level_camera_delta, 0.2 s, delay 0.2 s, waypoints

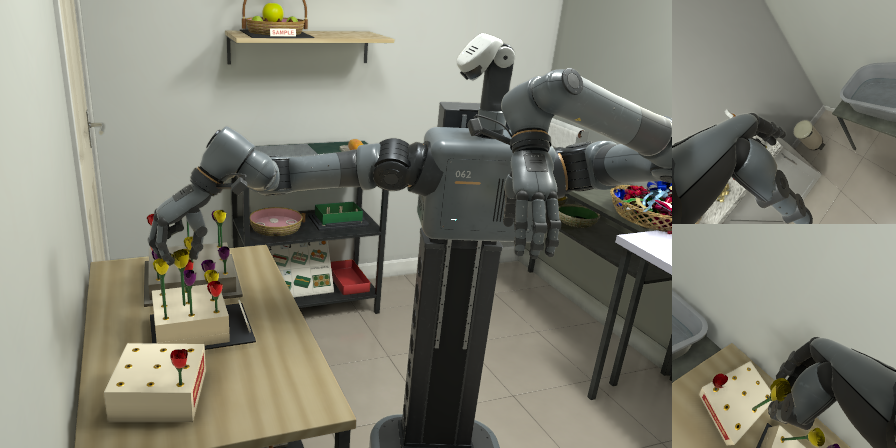R -280 520 1060, -1 100 0, -92 -1 -40, 28, tips 17 22 123, 25 66 125, 6 67 125, -13 42 57. L 317 398 932, 0 100 0, 1 0 100, 96, tips 17 13 122, 29 -106 123, 6 -107 125, -18 -107 121. Base. Camera 828, 1 39 92, 100 -4 0

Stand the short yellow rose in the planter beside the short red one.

R504570464499497500486t501511498i500494499m500495498r500499501 L500500500500500500500 B500500501
